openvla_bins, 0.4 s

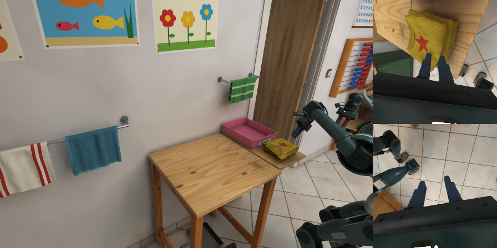R 1040 17 1424, -25 89 38, -12 -42 90, 40. L 712 77 1378, -61 79 5, 66 46 60, 17. Base. Camera 762, 1 -90 -43

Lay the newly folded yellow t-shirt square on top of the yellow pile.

128 128 128 128 128 128 94 129 121 125 134 132 119 39 128 128 128
